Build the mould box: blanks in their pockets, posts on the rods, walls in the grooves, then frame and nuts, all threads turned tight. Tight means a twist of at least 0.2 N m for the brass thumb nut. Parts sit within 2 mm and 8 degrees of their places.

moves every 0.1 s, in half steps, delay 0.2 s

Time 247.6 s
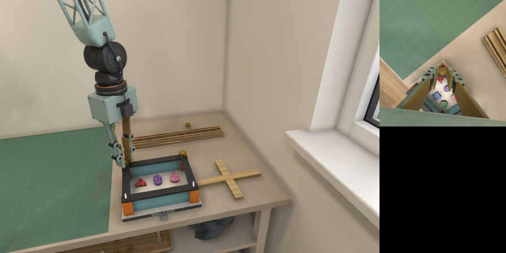C530 R442627425500600500567500574025e416433390

R500500500500580500500
R500500500500580500500
R500500500500580500500
R500500500500580500500
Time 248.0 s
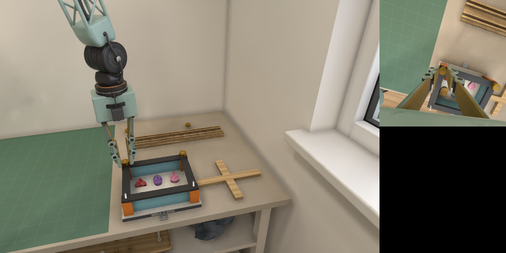C530 R442627425500600500598500522025e416433390

R500500500500578500500
R500500500500578500500
R500500500500580500500
R500500500500580500500
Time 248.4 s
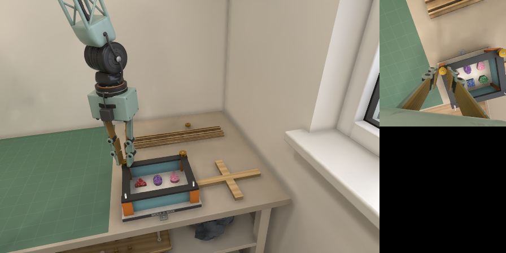C530 R442627425500600500593500462025e416433390

R500500500500580500500
R500500500500580500500
R500500500498578499500
R500500500498578499500
